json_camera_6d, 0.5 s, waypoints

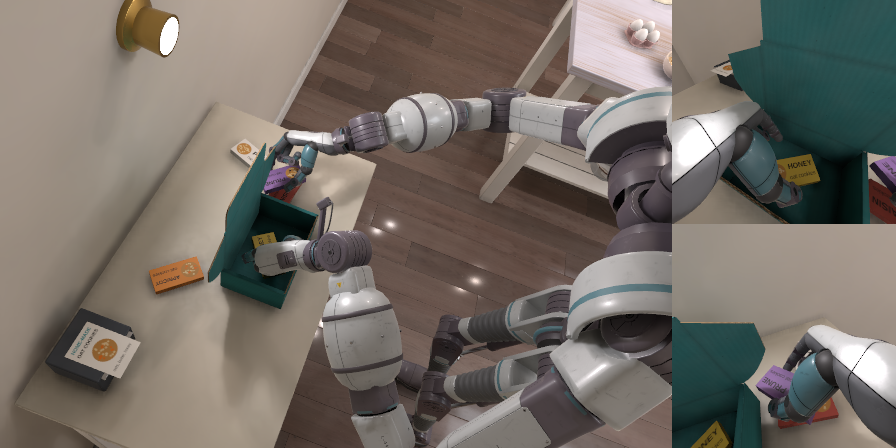R -142 -123 1276, -59 76 27, -70 -65 31, 35, tips 24 19 153, 21 93 155, 9 56 78. L -152 61 1164, -25 -4 97, 92 -32 23, 56, tips 21 -5 153, 21 -111 155, 9 -53 89. Base. Camera 1112, 20 -51 -84
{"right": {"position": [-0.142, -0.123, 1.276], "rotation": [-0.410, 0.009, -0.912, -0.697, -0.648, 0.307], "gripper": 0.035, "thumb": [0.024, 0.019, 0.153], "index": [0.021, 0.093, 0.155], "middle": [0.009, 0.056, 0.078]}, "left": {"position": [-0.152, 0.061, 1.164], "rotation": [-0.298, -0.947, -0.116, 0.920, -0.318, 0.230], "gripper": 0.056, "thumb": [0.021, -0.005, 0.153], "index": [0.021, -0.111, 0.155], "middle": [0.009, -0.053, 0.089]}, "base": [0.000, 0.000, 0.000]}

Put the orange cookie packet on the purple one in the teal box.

{"right": {"position": [-0.095, -0.075, 1.194], "rotation": [-0.611, -0.165, -0.774, -0.416, -0.765, 0.491], "gripper": 0.020, "thumb": [0.024, 0.033, 0.151], "index": [0.023, 0.080, 0.153], "middle": [0.009, 0.056, 0.079]}, "left": {"position": [-0.153, 0.113, 1.068], "rotation": [-0.034, -0.994, -0.105, 0.996, -0.042, 0.074], "gripper": 0.066, "thumb": [0.021, 0.000, 0.153], "index": [0.022, -0.117, 0.155], "middle": [0.009, -0.054, 0.093]}, "base": [0.000, 0.000, 0.001]}
